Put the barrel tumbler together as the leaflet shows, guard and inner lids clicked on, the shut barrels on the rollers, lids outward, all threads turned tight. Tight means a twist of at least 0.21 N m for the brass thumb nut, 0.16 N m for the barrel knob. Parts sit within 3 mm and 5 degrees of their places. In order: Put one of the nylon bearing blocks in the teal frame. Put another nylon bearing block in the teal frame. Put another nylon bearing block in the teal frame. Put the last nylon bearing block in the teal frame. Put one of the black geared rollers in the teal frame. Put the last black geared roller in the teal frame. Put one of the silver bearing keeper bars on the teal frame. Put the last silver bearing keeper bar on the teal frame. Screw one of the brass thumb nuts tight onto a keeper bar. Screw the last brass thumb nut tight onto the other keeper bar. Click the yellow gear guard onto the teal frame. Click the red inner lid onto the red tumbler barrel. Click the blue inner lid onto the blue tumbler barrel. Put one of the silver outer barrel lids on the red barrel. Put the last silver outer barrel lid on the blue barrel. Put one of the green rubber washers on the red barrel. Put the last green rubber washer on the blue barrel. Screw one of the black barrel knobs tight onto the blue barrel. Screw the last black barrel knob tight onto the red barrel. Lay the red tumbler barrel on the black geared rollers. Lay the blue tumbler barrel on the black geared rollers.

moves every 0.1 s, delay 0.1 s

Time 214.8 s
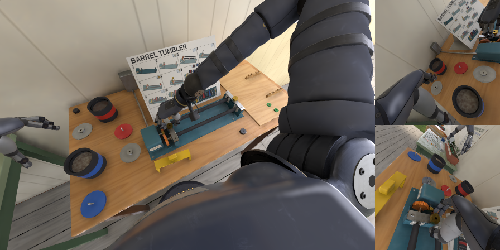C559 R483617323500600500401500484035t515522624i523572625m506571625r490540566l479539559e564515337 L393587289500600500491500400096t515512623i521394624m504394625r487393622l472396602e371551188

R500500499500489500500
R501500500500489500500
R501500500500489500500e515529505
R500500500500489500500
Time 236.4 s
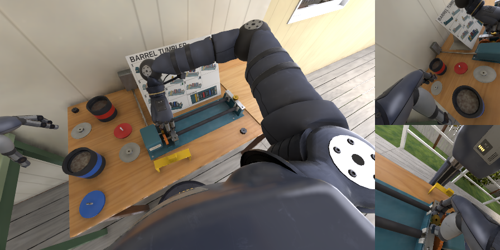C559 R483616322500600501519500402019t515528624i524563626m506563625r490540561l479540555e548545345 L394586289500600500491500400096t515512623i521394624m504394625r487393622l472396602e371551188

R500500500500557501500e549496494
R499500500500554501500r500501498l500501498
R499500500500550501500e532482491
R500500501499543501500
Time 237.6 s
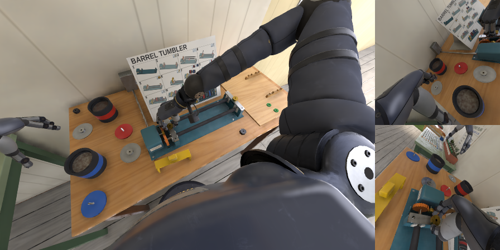C559 R483617322500600500400500493019t514528624i524562625m505562625r490542556l478542551e575530340 L394588289500600500491500400096t515512623i521394624m504394625r487393622l472396602e371551188

R500500501500525500500
R500500501500530500500e496520504
R500500501500541500500
R500500501500550500500e465520511
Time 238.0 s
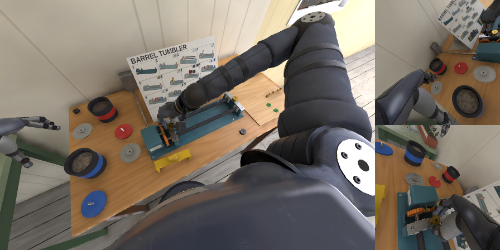C559 R483617323500600500406500534019t514528624i524562625m505562625r490542556l478542551e577540341 L394588289500600500491500400096t515512623i521394624m504394625r487393622l472396602e371551188

R501500501500555500500
R501500501500557500500e440517509
R501500501500558499500e437515505
R501500500500557499500e436499499 Le501500500
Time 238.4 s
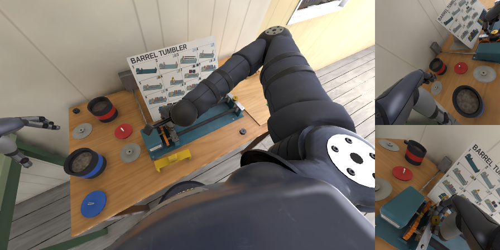C559 R483617323499600499458500591019t515528624i524562625m505562625r490542556l478542551e558548345 L394587289500600500491500400096t515512623i521394624m504394625r487393622l472396602e371551188

R501500500500557499500e437474493
R501500500500550498500e449466490
R501500500500529498500e473478493
R501499500500510499500
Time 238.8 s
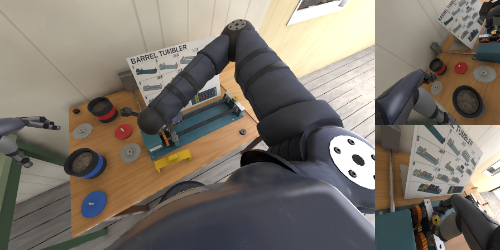C559 R483617323499600500538500593019t515528624i524562625m505562625r490542556l478542551e533542344 L394588289500600500491500400096t515512623i521394624m504394625r487393622l472396602e371551188

R501500500 L501499500
hold
Rt502514497i499493498m500494498r500501500
Rt500503500i500498500m500499500r500501500
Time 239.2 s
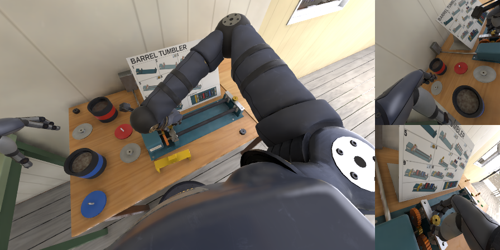C559 R483617323499600500546500589019t515528624i524562625m505562625r490542556l478542551e531540343 L393588289500600500491500400096t515512623i521394624m504394625r487393622l472396602e371551188

Rt500499500i500501500m500501500r500499500
Rt500498500i500502500m500502500r500499500
R500500500500492500500t500497499i500503499m500503499
R500500501500471500500t500495500i500507500m500506500r500500501l500500501
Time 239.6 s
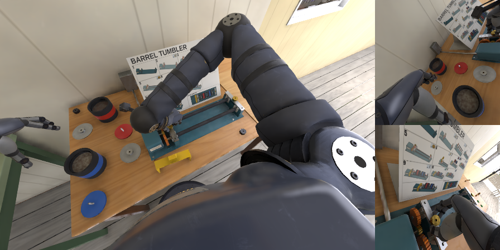C559 R483617323500600500544500590024t514525625i524564626m505564626r490542556l478542551e531540343 L393588289500600500491500400096t515512623i521394624m504394625r487393622l472396602e371551188

R500500501500452500500i500507500m500507500r500500503l500498503e529482503
R501500500500444500500t501498500r500499504l501498505
R501499499500443500500t501500500m501502500r500499507l500499503e551481501
R500499499500443500500l501498503
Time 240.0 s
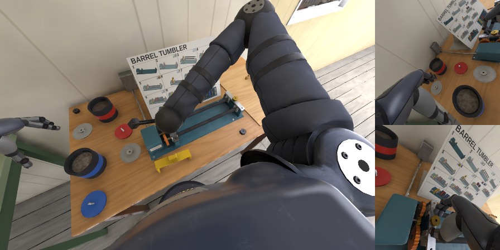C559 R483617323500600500475500597035t515521624i524571626m505571626r490541560l478540555e542534344 L393588289500600500491500400096t515512623i521394624m504394625r487393622l472396602e371551188

R499499499500443500500t500501500r500500504l501498503e558485494
R500500499499444501500r500500502e549481489
R500499500499449501500r500500502l500500502
R500498500500464501500
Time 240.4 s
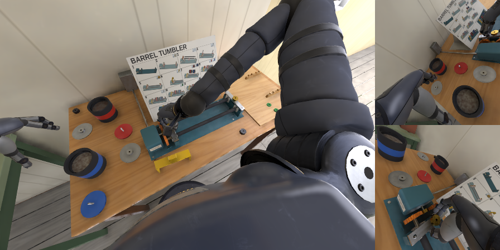C559 R483617322501600500411501546034t515522624i524571626m506571625r490540565l479538558e564526341 L393587289500600500491500400096t515512623i521394624m504394625r487393622l472396602e371551188

R499499501500480501500 L500500500
R499500501499486501500l500500501
R500500500499487500500
R501500500500488500500
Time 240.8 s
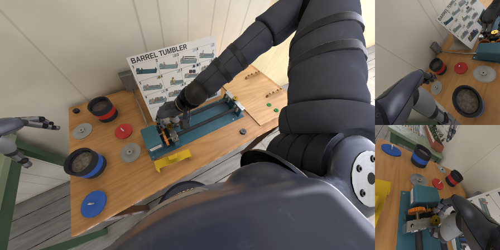C559 R483617323500600500401500515034t515522624i524571626m506571625r490541566l478539559e567520338 L394587289500600500491500400096t515512623i521394624m504394625r487393622l472396602e371551188

R500500500500488500500e493488497 L500500500
R500500500500488500500e493491497
R500500500500487500500e496495498
R500500500500488500500e499499500
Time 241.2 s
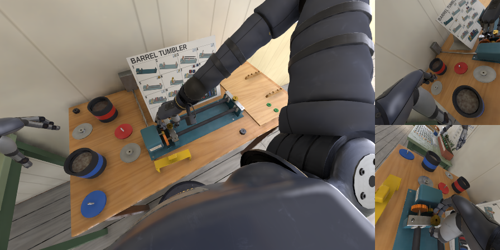C559 R483617322500600500400500496034t515522624i524571626m506571625r490541566l478539559e564514337 L394587289500600500491500400096t515512623i521394624m504394625r487393622l472396602e371551188

R500499500500489500500e500501501
R500500501500489500500e504507503
R499500500500490500500e511516505
R500500499500490500500
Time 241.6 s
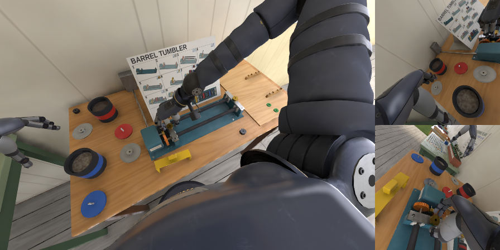C559 R482617323500600500402500479034t515522624i524571626m506571625r490541566l478539559e564516337 L394588289500600500491500400096t515512623i521394624m504394625r487393622l472396602e371551188

R501500499500489500500
R501500500500490500500
R501500500500490500500e512525504
R500500500500490500500
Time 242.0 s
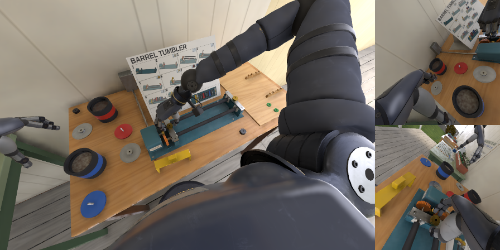C559 R482617322500600501407500464034t515522624i524571626m506571625r490541566l478539559e571526340 L393587289500600500491500400096t515512623i521394624m504394625r487393622l472396602e371551188

R500500500500490500500e507521503
R500500500500490500500
R500500500500489500500e503519503
R500500499500477500500e498530505
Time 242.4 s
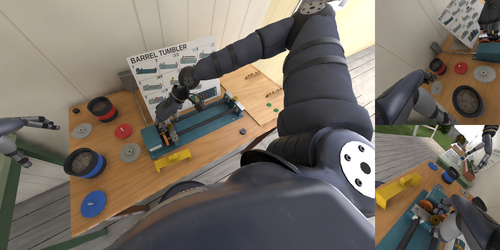C559 R483617322500600501413500450034t515522624i524571626m506571625r490541566l478539559e574535341 L393587289500600500491500400096t515512623i521394624m504394625r487393622l472396602e371551188

R501501500500461500500
R501501500500451500500
R499500500500446500500e456513509
R499500499500443499500 Le500502501
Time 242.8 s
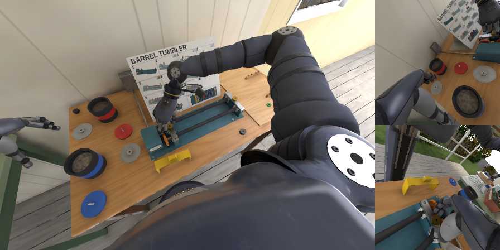C559 R483618322499600501457500410034t515522624i524571626m506571626r490541566l478539559e568547344 L393588289500600500491500400096t515512623i521394624m504394625r487393622l472396602e371551188

R500500499500443499500e448502504
R500500500501443499500
R500499501501443500500e451490497
R501501500501443499500e453486494
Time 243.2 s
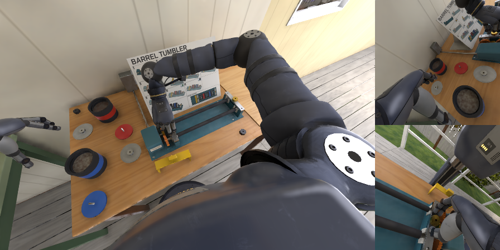C559 R483618322499600500541500409034t515522624i524571625m506571626r490541566l478539559e547550346 L394588289500600500491500400096t515512623i521394624m504394625r487393622l472396602e371551188

R500500501501442499500
R500499501501455499500
R500499501501479500500
R501500501501495500500
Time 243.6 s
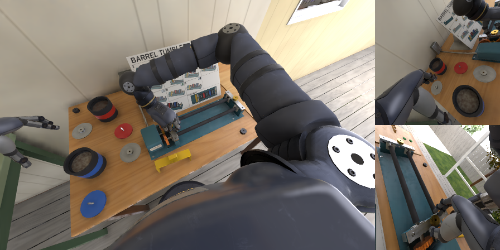C559 R483616322500600499591500458034t515522624i524571625m506571626r490541566l478539559e532545344 L394587289500600500491500400096t515512623i521394624m504394625r487393622l472396602e371551188

hold
hold
Rt500505500i500494500m500495500e497494499
hold
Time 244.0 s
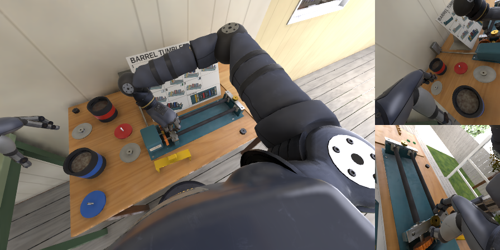C559 R483617322500600500591500459034t515523624i524571626m506571626r490541566l478539559e531545343 L394587289500600500491500400096t515512623i521394624m504394625r487393622l472396602e371551188

R500500500i500494500m500494500
Rt500499500i500494500m500494500
R500500500500501500500i500494500m500494500
R500500500500505500500i500494500m500497500
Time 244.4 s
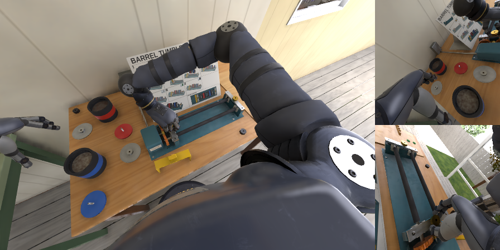C559 R483617322500600500591500459023t515525624i524563626m506564626r490541566l478539559e530544343 L394587289500600500491500400096t515512623i521394624m504394625r487393622l472396602e371551188

R500500500500524500500t500505499i499497499m500497498r500500499
R499500500500545501500t501513497i498495498m500494497r500500497l501501498
R499500500500555501500t502520495i498491496m499491496e535504506
R499500500500557500500t502517495r500500497l501501497
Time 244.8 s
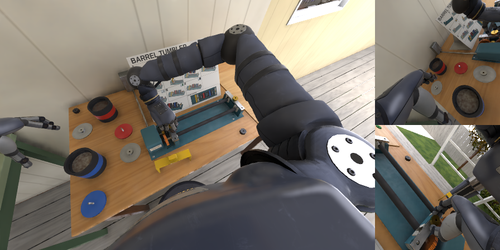C559 R483617322500600500563501422021t515527624i524562626m507563625r490541564l479539558e537546344 L394587289500600500491500400096t515512623i521394624m504394625r487393622l472396602e371551188

R499500500500557500500t502518495i498490496m499490496r500500497e545502503
R499500500500557501500r500500497l500500498
R500500500500557501500r500500497l500500498e552494496
R500499500500557501500t501518495m500491496r500500497l500500498 Le500504500
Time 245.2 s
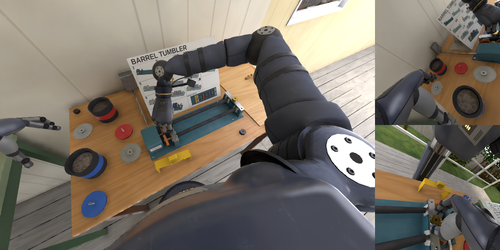C559 R483618322500600501481501402019t515528624i524562625m506562625r490541561l479540556e555548346 L393588289500600500491500400096t515512623i521394624m504394625r487393622l472396602e371551188

R499499501499553501500
R500500501500549501500r500501497l500501498
R500499501500540501500
R500499500500527501500e508479494
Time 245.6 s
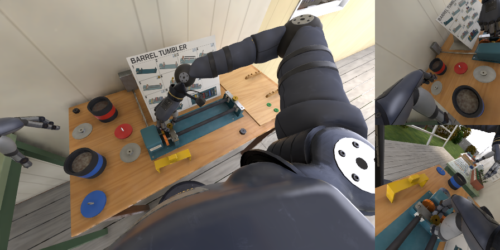C559 R483617322500600501418501443019t515528624i524562625m506562625r490541558l479540553e573541342 L393587289500600500491500400096t515512623i521394624m504394625r487393622l472396602e371551188

R499500501500520500500r499501499l500501498e498474496
R499500501500518500500
R500499501500517500500e491472496
R500500501500517500500e485468495
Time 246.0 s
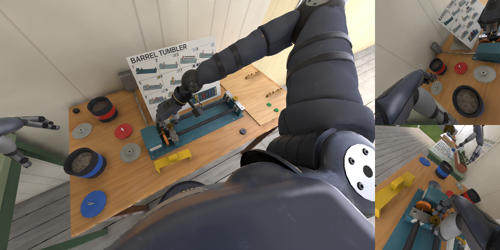C559 R483617323500600500404500471019t515528624i524562625m506562625r490542557l478542551e574531340 L393587289500600500491500400096t515512623i521394624m504394625r487393622l472396602e371551188

R500500500500518500500
R500500499500521500500
R500500500500524500500
R501500501500527500500
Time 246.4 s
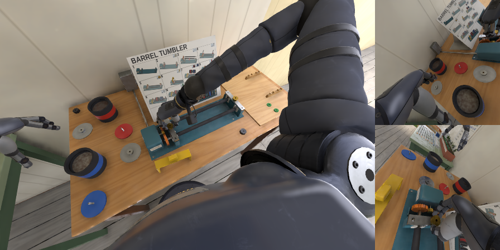C559 R483617322500600500400500500019t514527624i524561625m506562625r490542556l478542551e573526339 L394587289500600500491500400096t515512623i521394624m504394625r487393622l472396602e371551188

R500500501500528500500
R500500501500535500500e494522506
R501500501500547500500
R500500501500554500500e458521512
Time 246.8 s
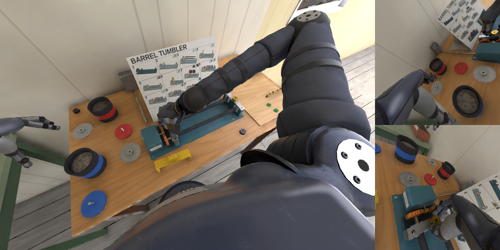C559 R483617323500600500412500547019t514528624i524562625m506562625r490542556l478542551e575539341 L394588289500600500491500400096t515512623i521394624m504394625r487393622l472396602e371551188

R500500501500557500500
R501500501500558500500e437517506
R501500501500557499500e438510501
R501500500500557499500e438488496
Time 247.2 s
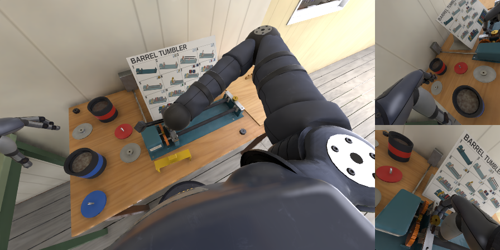C559 R483617323499600499478500598019t514527624i524562625m506562625r490542556l478542551e554548346 L394587289500600500491500400096t515512623i521394624m504394625r487393622l472396602e371551188

R501500500500557499500e441470490
R501499500501543498500e460476491
R501499500500520498500
R501500500
